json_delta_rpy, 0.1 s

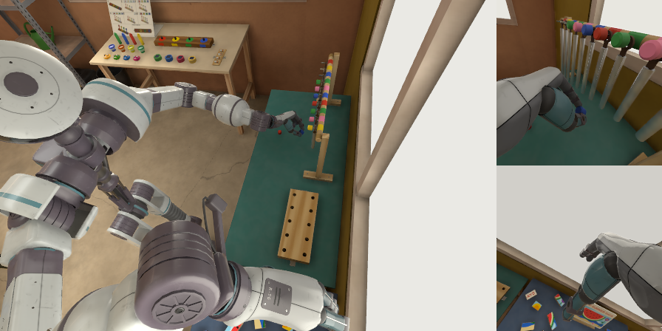R 710 -264 745, 0 0 -100, 100 0 0, 119, tips 21 -14 152, 30 130 154, 6 130 155. L 615 576 178, 62 -7 -78, -19 -98 -7, 5, tips 22 -41 153, 23 -78 154, 9 -55 80. Base. Camera 717 -313 1253, -24 50 -83, 96 26 -13

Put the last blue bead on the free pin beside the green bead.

{"left": {"position": {"x": 0.0, "y": 21.8, "z": 14.6}, "rotation": {"roll": -0.9, "pitch": -5.2, "yaw": 1.0}, "grip": 0.00}}
